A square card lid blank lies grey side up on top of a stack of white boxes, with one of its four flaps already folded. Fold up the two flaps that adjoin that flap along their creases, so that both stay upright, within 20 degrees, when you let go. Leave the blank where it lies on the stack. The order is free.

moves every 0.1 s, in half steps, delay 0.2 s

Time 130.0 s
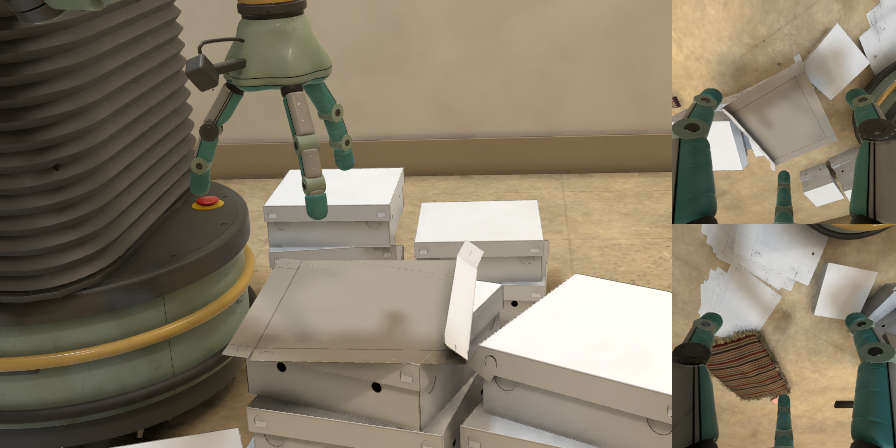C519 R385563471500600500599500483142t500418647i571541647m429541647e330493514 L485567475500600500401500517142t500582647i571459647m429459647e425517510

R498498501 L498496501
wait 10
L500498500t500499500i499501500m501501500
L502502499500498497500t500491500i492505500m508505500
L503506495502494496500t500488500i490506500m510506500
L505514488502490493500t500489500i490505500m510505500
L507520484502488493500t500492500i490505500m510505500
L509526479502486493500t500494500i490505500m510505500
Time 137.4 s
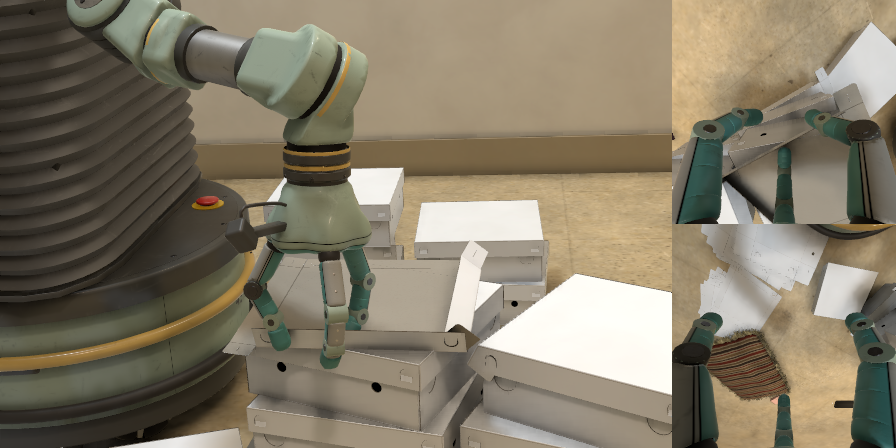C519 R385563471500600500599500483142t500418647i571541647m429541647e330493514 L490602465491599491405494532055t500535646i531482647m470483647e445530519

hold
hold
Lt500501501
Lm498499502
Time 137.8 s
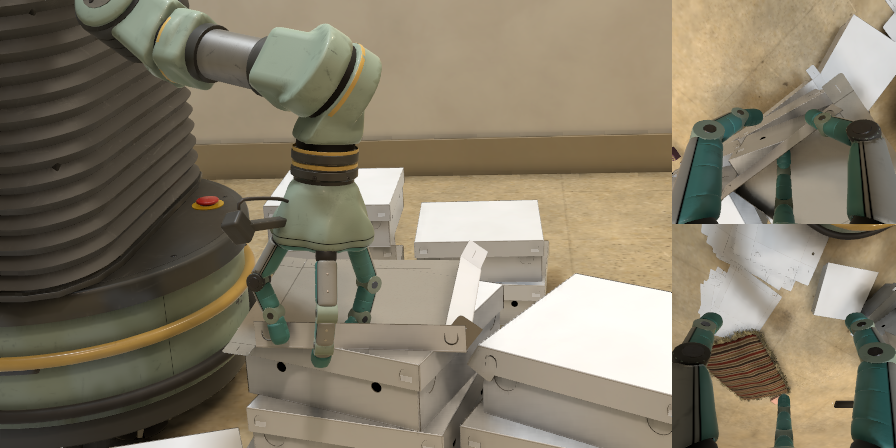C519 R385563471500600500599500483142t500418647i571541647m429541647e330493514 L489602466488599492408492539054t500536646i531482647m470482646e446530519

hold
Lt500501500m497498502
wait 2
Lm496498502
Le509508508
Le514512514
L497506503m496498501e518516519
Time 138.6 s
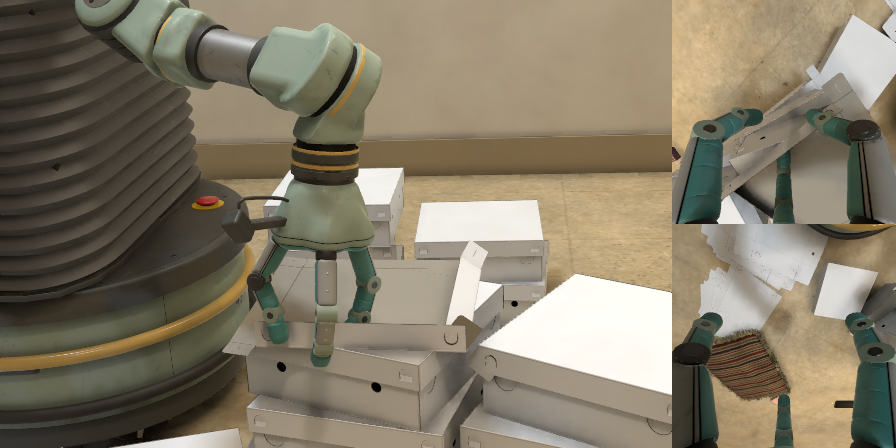C519 R385563471500600500599500483142t500418647i571541647m429541647e330493514 L489602466488599492408492539055t500536647i531482647m470483647e446531519

Le518516519
L497506503500494500500m495497501
L497504500499484496500t500500499
L500504497498476494500
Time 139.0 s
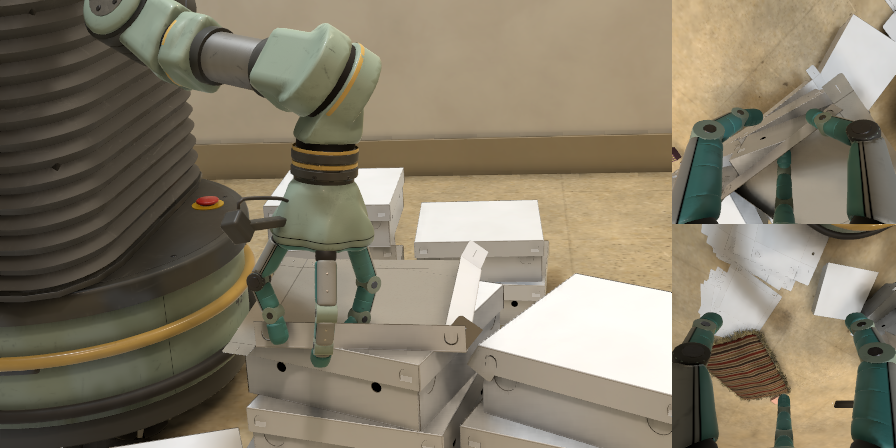C519 R385563471500600500599500483142t500418647i571541647m429541647e330493514 L489602466488599492408493539055t500537647i531482647m470483646e448533521

L500502497499472493500m495497502
L502496496504470492500
L502488493511470491500t500499501
L502474496512476492500
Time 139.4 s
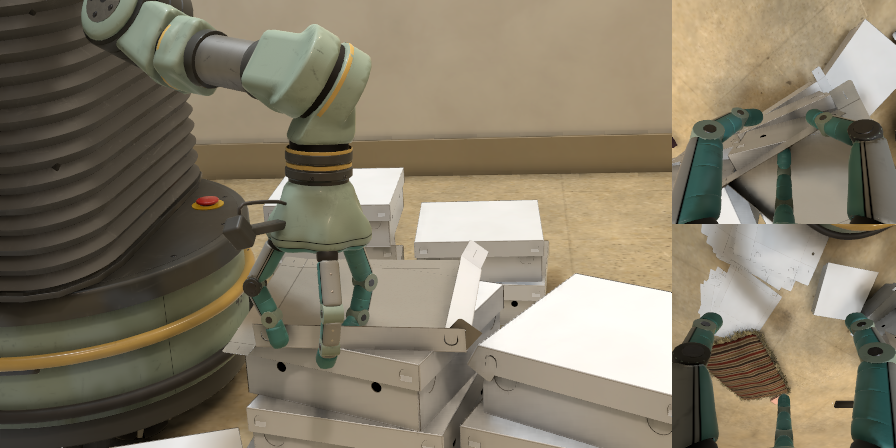C519 R385563471500600500599500483142t500418647i571541647m429541647e330493514 L490602465494599490403496526056t500537646i531482647m469482646e446533521

L502458496m499499500
L501446502m503502499
L500440503
L508446525497504497500m503502499
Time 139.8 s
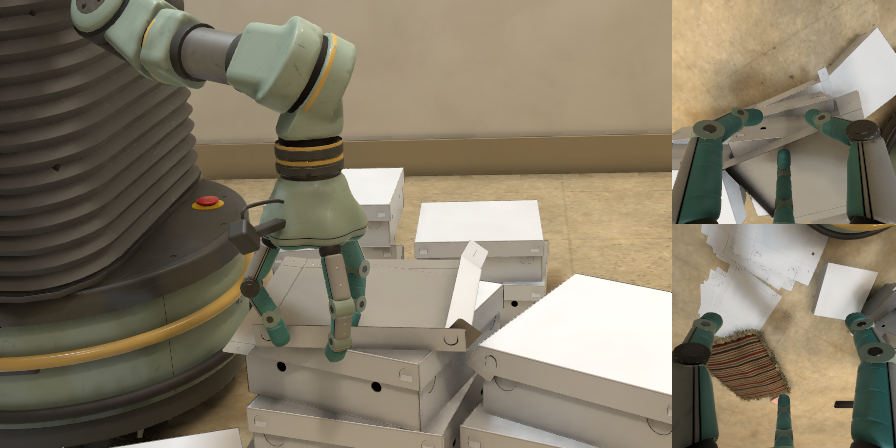C519 R385563471500600500599500483142t500418647i571541647m429541647e330493514 L491597464499600496401499513058t500536647i531482647m466480648e444530518

L518456553496510495500e479516518
L533472585496514493500
L541484607495518491500
L546494619494520490500
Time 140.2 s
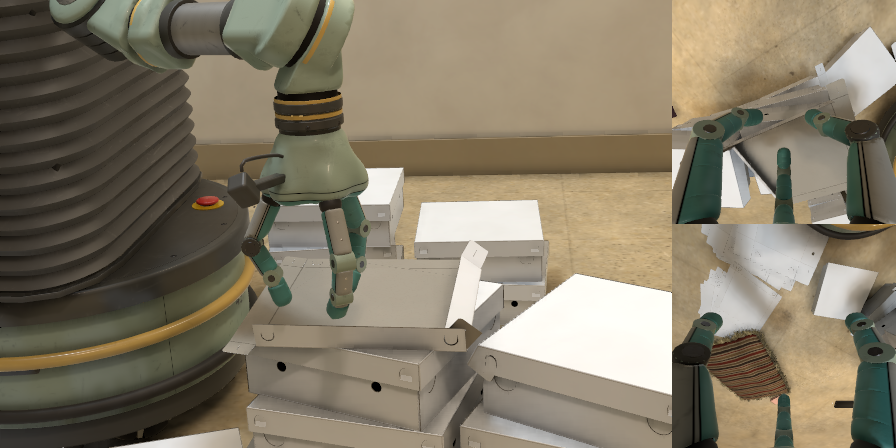C519 R385563471500600500599500483142t500418647i571541647m429541647e330493514 L493589470500600494401501516056t500536647i531482647m469482647e439532520

L547498623494520490500
L550504623495520488500e507550570
L548508622495520488500e514550575
L548514622494522490500e519550581
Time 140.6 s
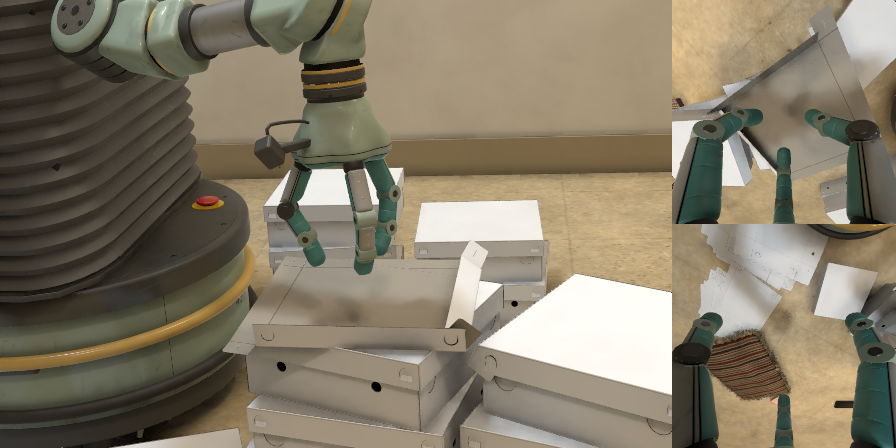C519 R385563471500600500599500483142t500418647i571541647m429541647e330493514 L502589492506599489405509529056t500536647i531482647m469482647e437540531

L548518622494522490500e521548587
L545524611494520490500e529548602
L538526597494520490500e531544613
L528526573495518491500e526534601
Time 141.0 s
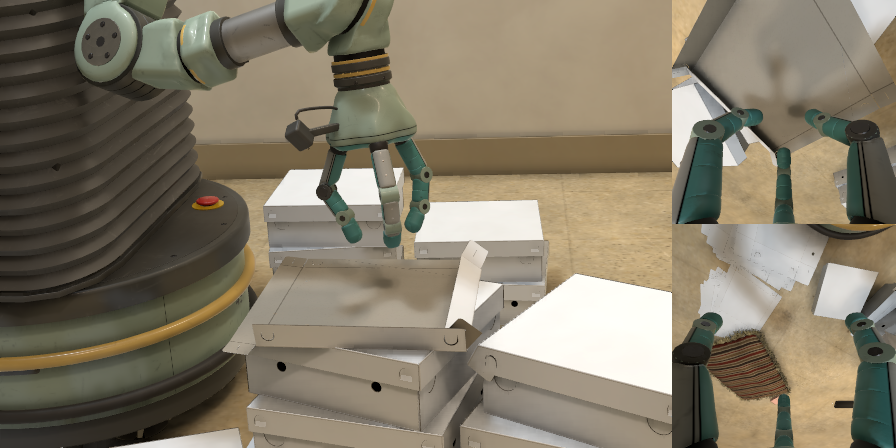C519 R385563471500600500599500483142t500418647i571541647m429541647e330493514 L511592513511598484410516541056t500536647i531482647m469482647e440549546

L519522550496516493500
L511514528498510494500
L505504512497506497500
L501500504
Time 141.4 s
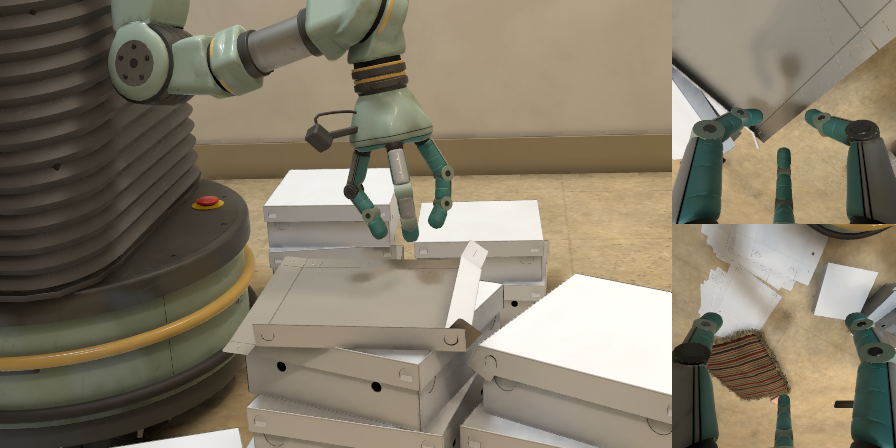C519 R385563471500600500599500483142t500418647i571541647m429541647e330493514 L515596523513597481415521548056t500536647i531482647m469482647e444553561

hold
hold
hold
L498496501
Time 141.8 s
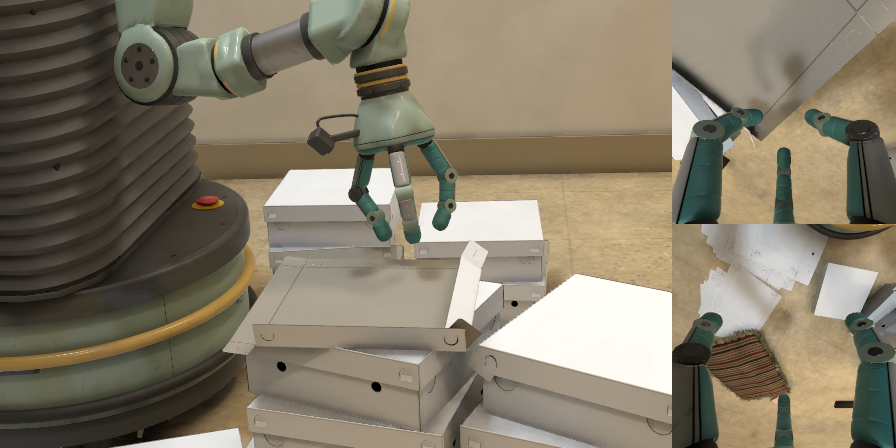C519 R385563471500600500599500483142t500418647i571541647m429541647e330493514 L515597523514597480416522550056t500536647i531482647m469482647e444554562

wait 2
L504514502500502500500
L507528502502506499500
L508538504
L506536500
L502526496496502501500
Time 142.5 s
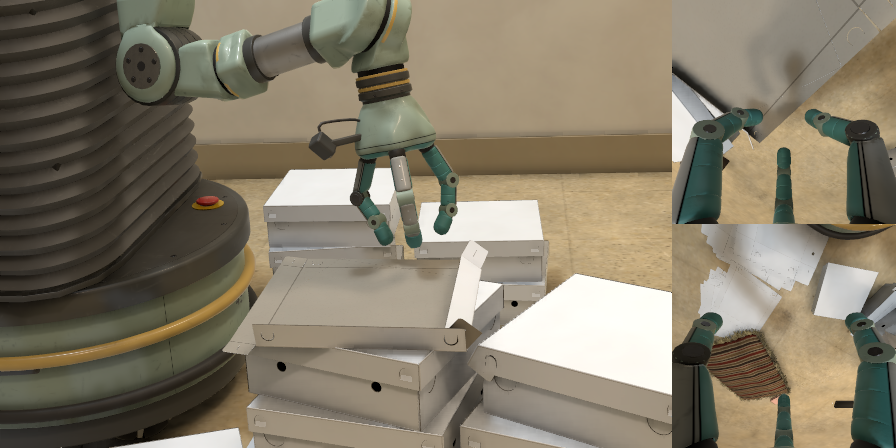C519 R385563471500600500599500483142t500418647i571541647m429541647e330493514 L516601524514597481417522552056t500536647i531482647m469482647e446554565

L498514488493502501500
L497506487491502502500
L495504488493500501500
L498506494
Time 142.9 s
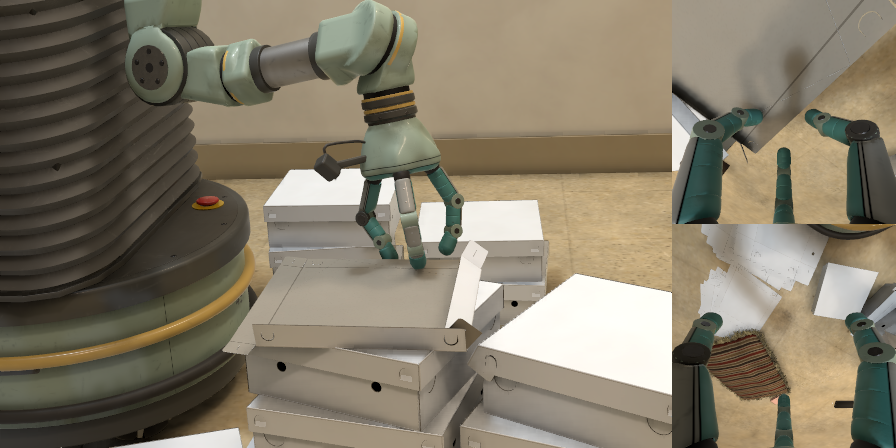C519 R385563471500600500599500483142t500418647i571541647m429541647e330493514 L517605522513597478418523552056t500536647i531482647m469482647e447555567

L499508498
L497508500501494504500
L494506502505488509500
L493504501511486509500
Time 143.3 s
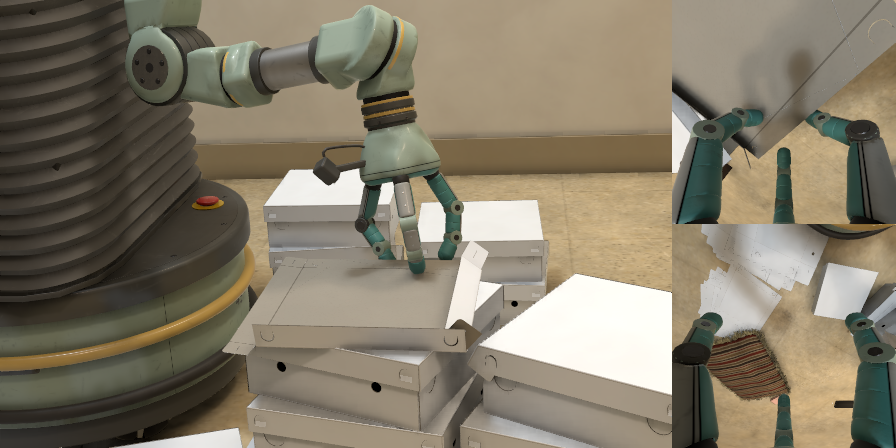C519 R385563471500600500599500483142t500418647i571541647m429541647e330493514 L516606521512596475417524551055t500536647i531482646m469482647e447555567

L493502501515484508500
L492500499519482507500i501500502
L492498499521480509500i500500502
L490498498525476511500t500501499
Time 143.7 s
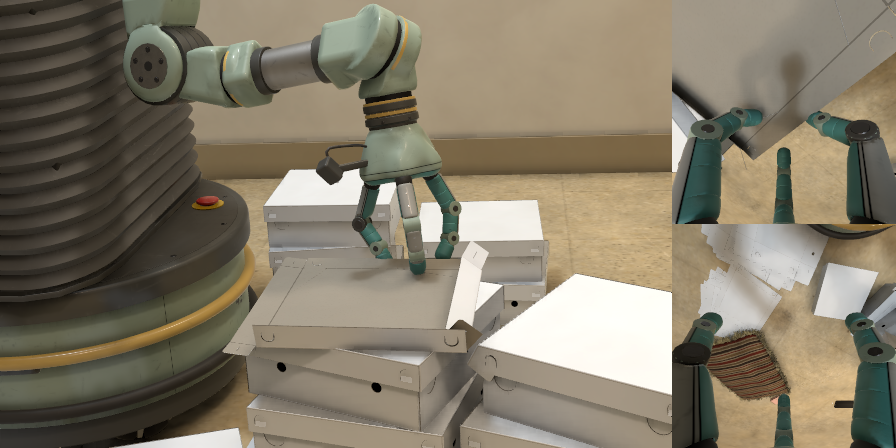C519 R385563471500600500599500483142t500418647i571541647m429541647e330493514 L516605521510598481412518545056t500536647i532482646m469482647e447553561

L490498495526474512500
L488498495526470512500
L489498496526468515500
L488498495526466512500i499499502
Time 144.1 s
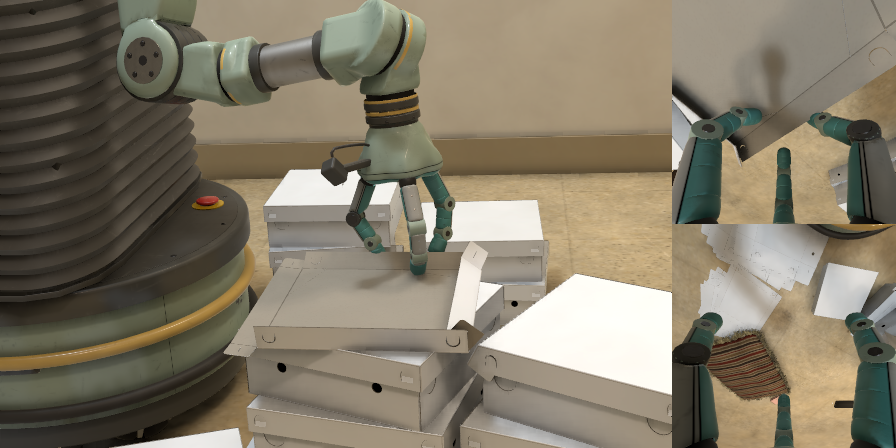C519 R385563471500600500599500483142t500418647i571541647m429541647e330493514 L515604521506600494406508534057t500536646i532482646m469482647e447550551

L488498495525466511500
L488500495521466509500t500500501
L487502498515466511500
L489504499509470511500
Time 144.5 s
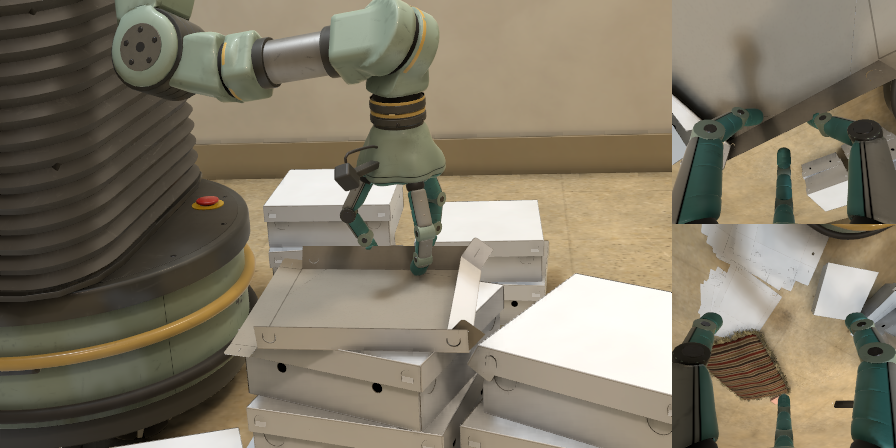C519 R385563471500600500599500483142t500418647i571541647m429541647e330493514 L513603520499600507401498515055t500536646i531483647m469482647e449546541

L490504501508474509500i501498501
Lt500501500
Li501498501
L496506501503496503500
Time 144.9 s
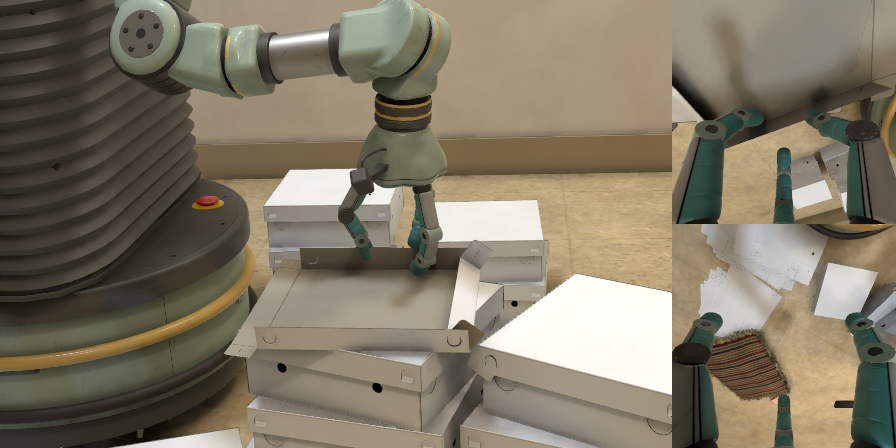C519 R385563471500600500599500483142t500418647i571541647m429541647e330493514 L512602519493599511400493498055t500535647i531483647m469482647e450543536

hold
Lt500502500i502497502
L497504503504500502500
L498504504503508500500
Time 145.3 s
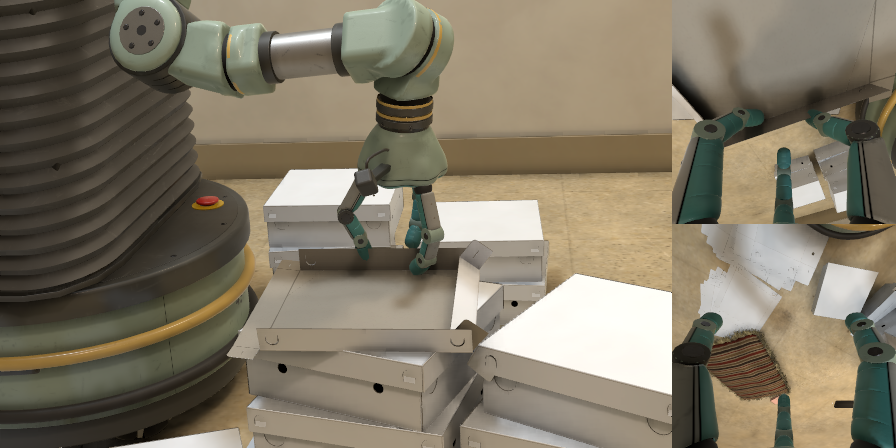C519 R385563471500600500599500483142t500418647i571541647m429541647e330493514 L512602519492599511400493496055t500536647i530483646m469482647e450543535

L500504506500518497500i502496502
L501504507498524494500i503496502
L504502507498528494500
L505496509494530492500e496520538
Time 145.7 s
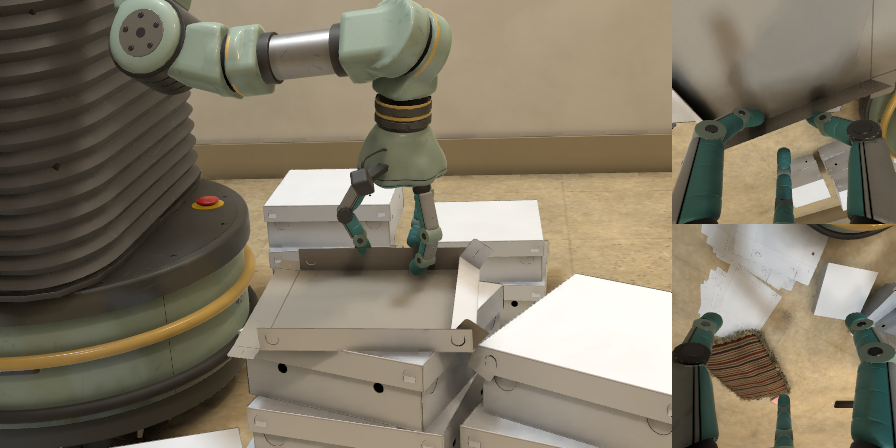C519 R385563471500600500599500483142t500418647i571541647m429541647e330493514 L512602520496599511400496506056t500537647i530483647m469482647e449544538

L505486509488530495500t500499500i504496501
L504472507489520496500
L503456503493510498500t500503500i504498499m497498500
L500446500t500512500i509496499m489494500
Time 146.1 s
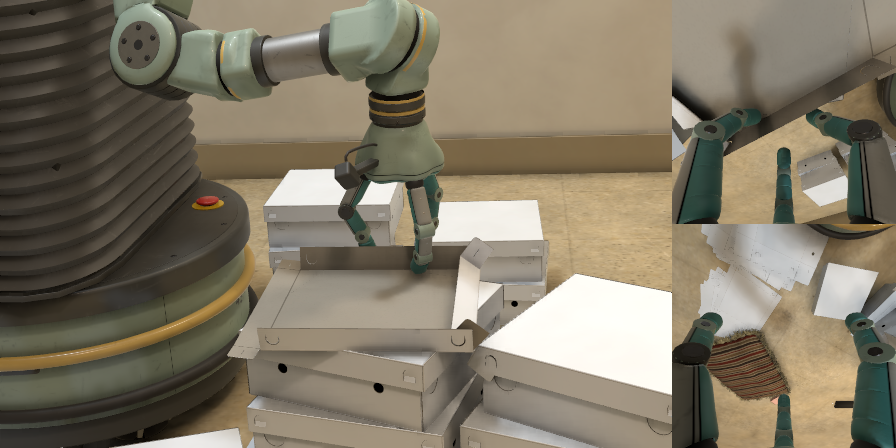C519 R385563471500600500599500483142t500418647i571541647m429541647e330493514 L513601521500600506402499521058t500536647i533479648m469482647e447547543

L498438501t500520500i515493499m482490500
L498430501t500525500i520489499m478487500
L500422503498500501500t500525500i523487500m477486500
L502412509t500527499i524487499m477486499
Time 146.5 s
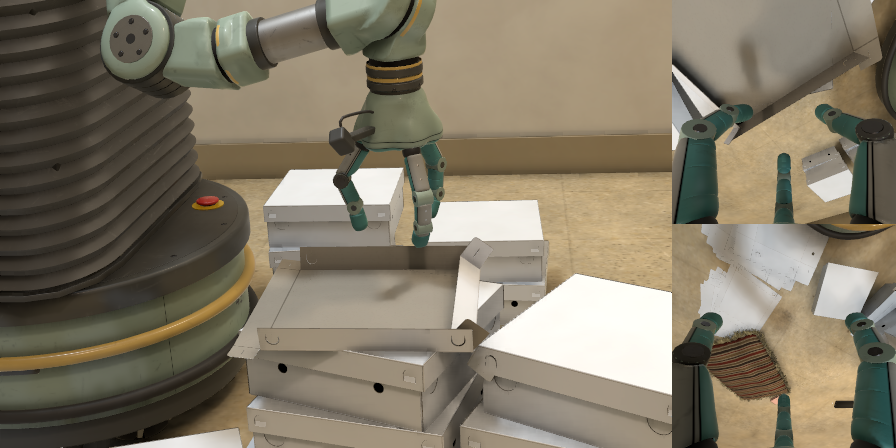C519 R385563471500600500599500483142t500418647i571541647m429541647e330493514 L513591521501600504403500522095t500556647i547472647m452473647e446544537

L502402514498500501500t500517500i516491499m484491499
L503406519497500500500
L503418521t500502500
L503438521
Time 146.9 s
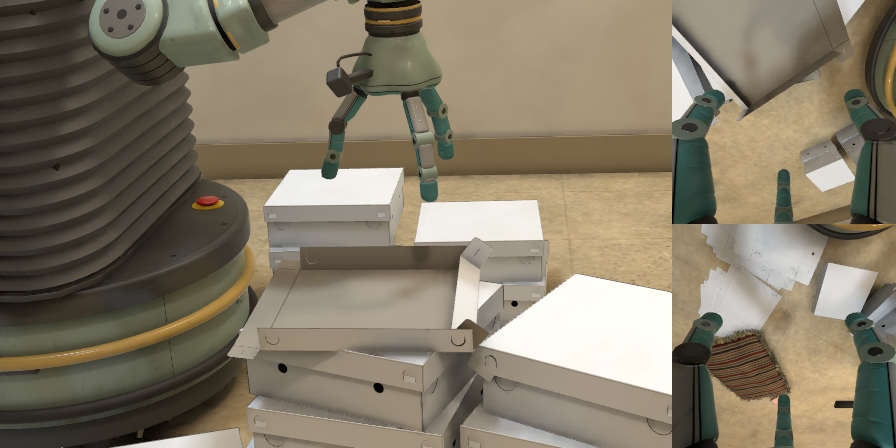C519 R385563471500600500599500483142t500418647i571541647m429541647e330493514 L514573523501600502403500522142t500582647i571459646m429459646e446536526

L501456517e513470466
L499476511
L500488506t500499500
L500496503500500500500
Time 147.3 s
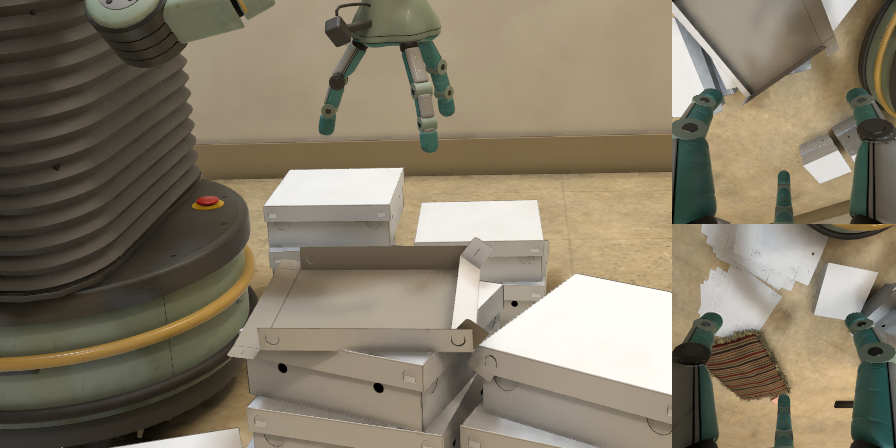C519 R385563471500600500599500483142t500418647i571541647m429541647e330493514 L514567525501600502403500522142t500583647i571459646m429459647e448531519

hold
hold
hold
hold
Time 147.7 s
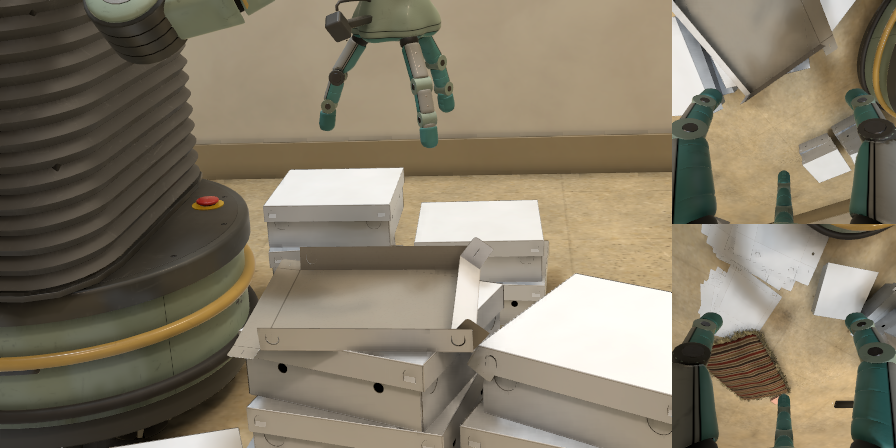C519 R385563471500600500599500483142t500418647i571541647m429541647e330493514 L514566525501600502403500522142t500582647i571459646m429459647e448531519

hold
hold
hold
hold
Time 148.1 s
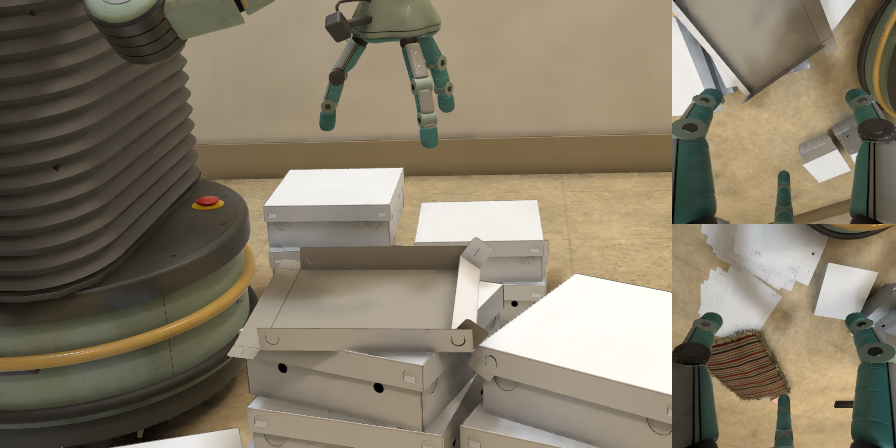C519 R385563471500600500599500483142t500418647i571541647m429541647e330493514 L514566525501600502403500522142t500582647i571459646m429459647e448531519

hold
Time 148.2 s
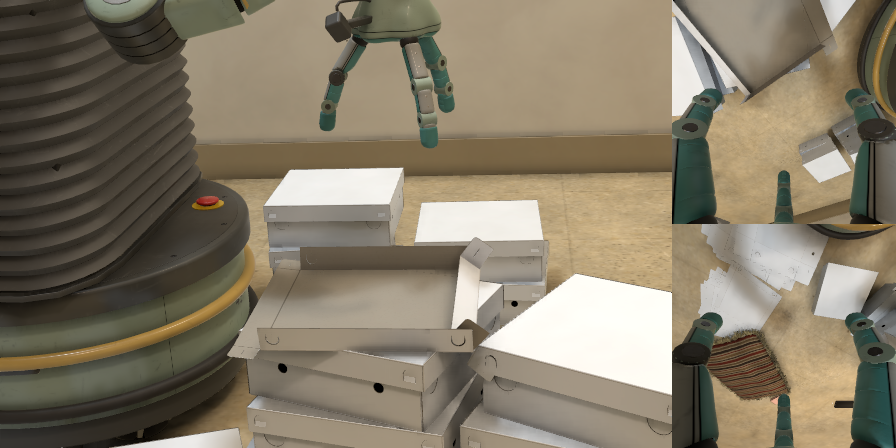C519 R385563471500600500599500483142t500418647i571541647m429541647e330493514 L514566525501600502403500522142t500582647i571459646m429459647e448531519

hold
hold
L498496501
done
